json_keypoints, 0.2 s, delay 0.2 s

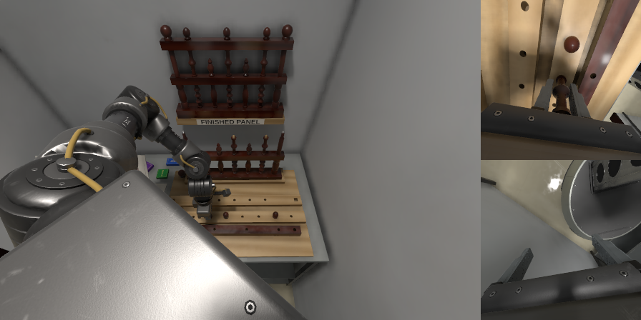R 9 -298 622, 1 2 -100, 1 100 2, 110. L 301 373 847, 0 0 -100, -77 -64 0, 29. Base. Head 39 50. Camera 110 49 1609, 50 41 -77, 63 -78 0
{"right": {"points": [8.5, -300.7, 741.9, 8.8, -363.4, 620.7, 10.1, -233.5, 623.2]}, "left": {"points": [300.3, 373.2, 967.5, 281.5, 357.7, 847.4, 319.7, 389.2, 847.6]}, "base": [0.0, 0.0, 0.000], "head": [0.682, 0.871]}

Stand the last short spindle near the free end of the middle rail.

{"right": {"points": [8.6, -300.8, 741.9, 8.9, -363.5, 620.7, 10.2, -233.5, 623.1]}, "left": {"points": [306.0, 378.6, 1006.7, 298.8, 372.3, 886.7, 313.7, 385.6, 886.8]}, "base": [0.1, 0.0, 0.000], "head": [0.681, 0.871]}
